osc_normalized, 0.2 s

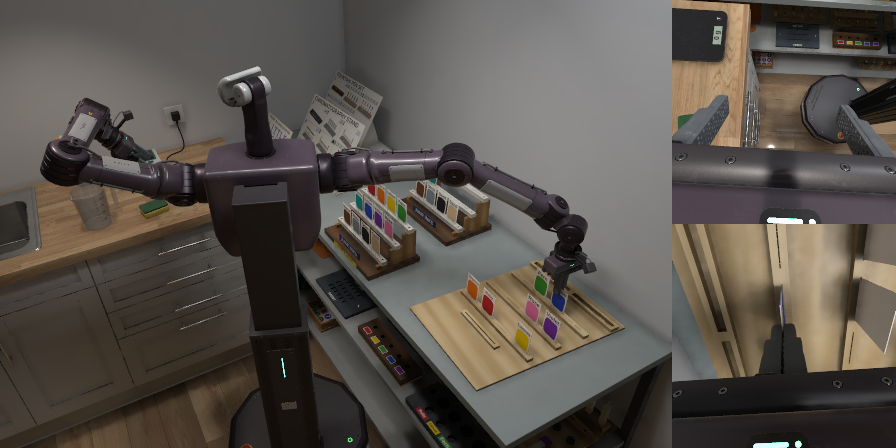R -128 -804 88, 0 0 -100, -33 95 0, 0. L 332 379 360, 22 -60 -77, -94 -35 0, 110. Base. Camera -1267 -130 1162, 82 -4 -57, -8 -100 -5

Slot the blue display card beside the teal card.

[-0.002, 0.005, 0.102, 0.000, 0.000, 0.000, 1.00, 0.000, 0.000, 0.000, 0.000, 0.000, 0.000, -1.00, 0.000, 0.000, 0.000]
